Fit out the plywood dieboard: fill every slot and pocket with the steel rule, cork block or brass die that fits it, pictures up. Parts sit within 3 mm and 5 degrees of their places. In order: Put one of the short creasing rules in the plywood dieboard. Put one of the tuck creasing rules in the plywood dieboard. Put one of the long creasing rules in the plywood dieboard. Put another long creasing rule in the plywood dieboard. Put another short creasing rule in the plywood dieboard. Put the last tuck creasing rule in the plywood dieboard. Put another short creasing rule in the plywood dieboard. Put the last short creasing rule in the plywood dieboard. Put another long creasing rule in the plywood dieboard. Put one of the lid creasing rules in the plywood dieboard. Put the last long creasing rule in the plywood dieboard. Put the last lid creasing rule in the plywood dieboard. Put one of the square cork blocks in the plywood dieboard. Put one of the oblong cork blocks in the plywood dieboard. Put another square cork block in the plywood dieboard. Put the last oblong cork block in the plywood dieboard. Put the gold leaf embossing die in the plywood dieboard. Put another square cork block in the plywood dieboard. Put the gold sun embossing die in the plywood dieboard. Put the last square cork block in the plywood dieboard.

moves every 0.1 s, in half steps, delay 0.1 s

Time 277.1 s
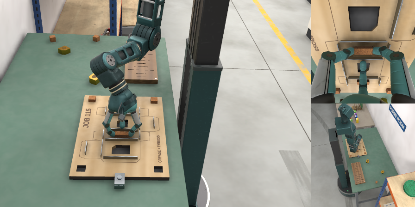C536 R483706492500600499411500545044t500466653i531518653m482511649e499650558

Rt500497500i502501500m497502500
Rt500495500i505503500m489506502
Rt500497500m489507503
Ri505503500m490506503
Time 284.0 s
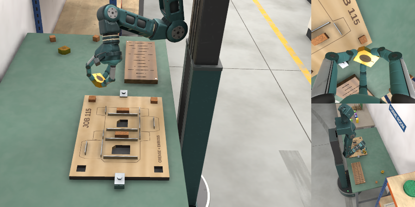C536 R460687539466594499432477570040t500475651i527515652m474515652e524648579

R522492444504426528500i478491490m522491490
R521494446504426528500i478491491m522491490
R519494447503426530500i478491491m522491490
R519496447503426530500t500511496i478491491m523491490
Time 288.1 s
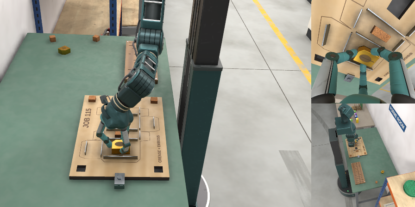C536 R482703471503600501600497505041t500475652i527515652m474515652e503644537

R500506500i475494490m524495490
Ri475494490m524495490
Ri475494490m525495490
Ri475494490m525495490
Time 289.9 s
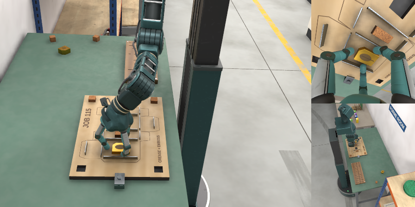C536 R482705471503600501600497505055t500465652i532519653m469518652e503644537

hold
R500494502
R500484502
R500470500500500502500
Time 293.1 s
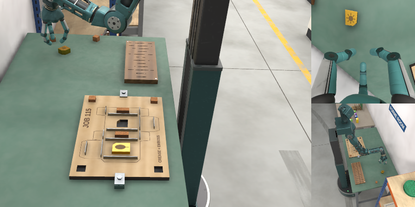C536 R399684616501600500548500412040t500471653i525514653m475514653e468641581

R455492629500510502500
R458492624502506502500
R461490619502504502500
R466490608502504502500
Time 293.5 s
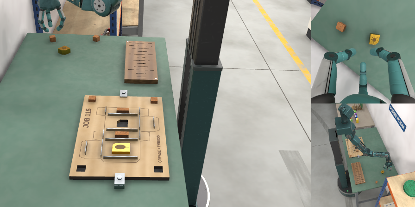C536 R390682642501600500543499410040t500471653i525514653m475514653e456630596

R472492594502504502500
R477494573
R485494552
R490496531
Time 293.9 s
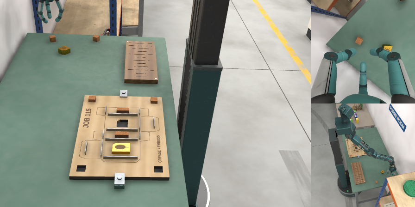C536 R386681658500600500541500409040t500471653i525514653m475514653e448617607

R493498516
R495498505500500500500
hold
R500500500
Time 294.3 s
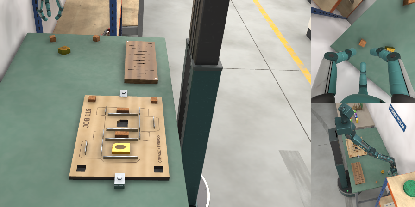C536 R385681661500600500541500409040t500471653i525514653m475514653e447614609

hold
hold
R500504500
R500516500e500518500
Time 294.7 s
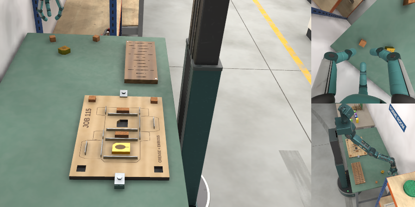C536 R385681661500600500541500409040t500471653i525514653m475514653e447614609

R500532500e500538500
R500548498e500546500
R498554500e498540500
R498550500e498540500
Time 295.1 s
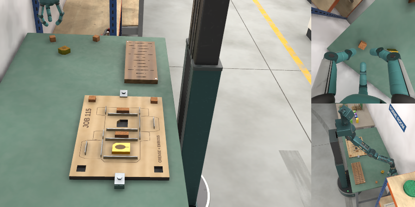C536 R385691661500600500541500409040t500471653i525514653m475514653e447622609

R500546500e500542500
R500536500e502546500
R500522500e503542497
Re502520498
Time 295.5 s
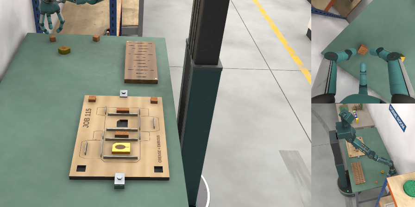C536 R385698661500600500541500409040t500471653i525514653m475514653e447631609

R500500500
hold
hold
hold
R500512498
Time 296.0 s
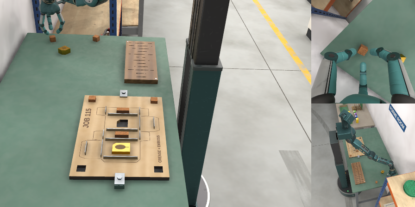C536 R385698661500600500541500409040t500471653i525514653m475514653e447631609

R500526498
R498532498
R498530500t500503500i497498500m503498500
R500524500t500505500i495497500m505497500
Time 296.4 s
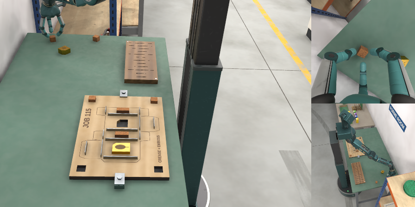C536 R385703660500600500541500409040t500471653i525514653m475514653e446629609

R500516500500502502500t500505500
R500510500t500505500i495497500m505497500
Rt500505500i495497500m505497500
Rt500505500i499500500m501500500
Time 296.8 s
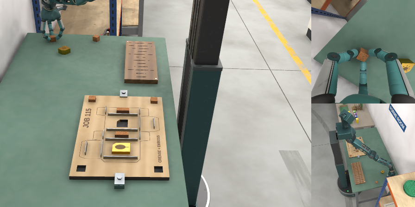C536 R385707660500600500541500409029t500477653i520512653m480512653e444626610

Rt500502499i496498498m503498498
Rt500505497i490495495m509495495
Rt500509496i485492493m515492493
Rt500510495i484491492m516491492
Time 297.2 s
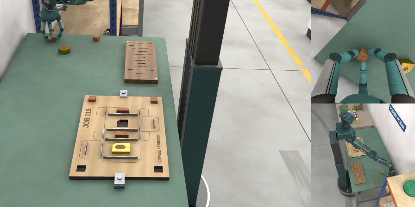C536 R385707660500600500541500409026t500479652i519511653m481511652e444626610

Rm515492493
R500498500t500509496
R500490500m515492493
R500478500
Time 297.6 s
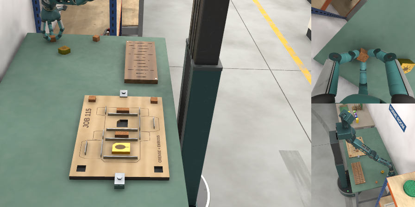C536 R385706660500600500541500409025t500480651i519511653m481511652e444627610

R500464500
R502456500
R501458494
R499466486500498498500
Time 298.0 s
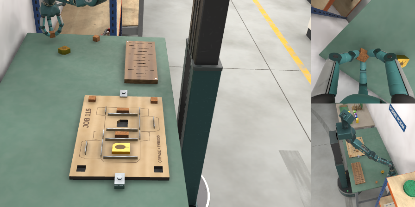C536 R385700661499600500541501409025t500480651i519511653m481511652e447631609

R498474464500496498500
R497482439500494500500
R496492409500492500500
R495496386500490500500
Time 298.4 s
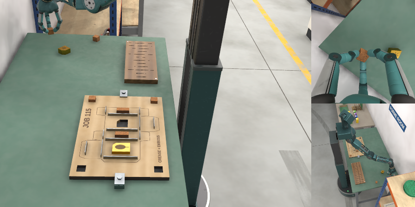C536 R384694651500600501544501410025t500480651i519511653m481511652e450640600

R499498373500488498500i484492493m515492493
R502500369500486498500i484492493m515493493
R507500365498484500500i484493493m516493493
R510500367498484500500i484493492m516493493
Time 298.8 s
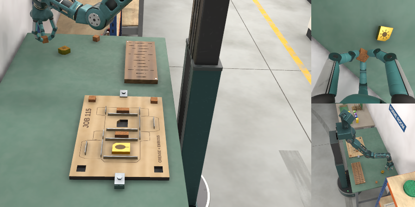C536 R384693624500600501552501415025t500480651i518511653m481511652e456650586

R514500368498484498500i484493492m516493493
R515502366500482498500i484493492m516493493
R518502367500480500500i484493492m516493493
R522500368498480500500i484493492m516493493
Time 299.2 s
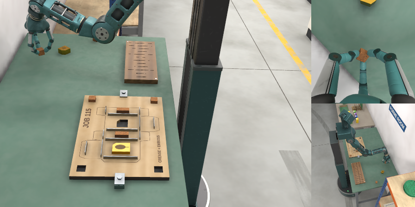C536 R388694595500600501563501422025t500480651i518511653m481511652e462656573

R526500367498478498500i484493492m516493493
R528500369498478498500t500508497i484493492m516493493
R533500370500476498500i484493492m516493493
R535500371500476500500i484493492m516493492
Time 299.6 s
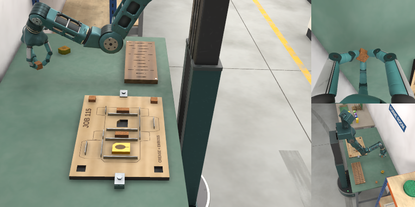C536 R393693571500600501573501431025t500480652i518511653m481511652e467659565

R537500371498476500500i484493492m516493492
R542502372498476498500i484494492m516493492
R546500373498474498500i484494492m515494493
R548500375500474498500i484494492m515494493
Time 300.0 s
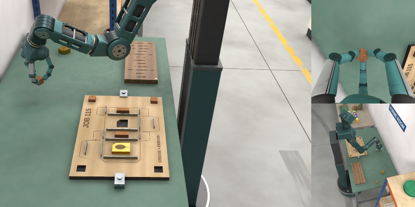C536 R401694543500600501584501445025t500480652i518511653m481511652e473660556

R550500374500474500500i484494492m516494493
R553500376498474500500i484494492m516494493
R557500379498474498500i484494492m516494493
R560500380498476498500i484494492m516494493
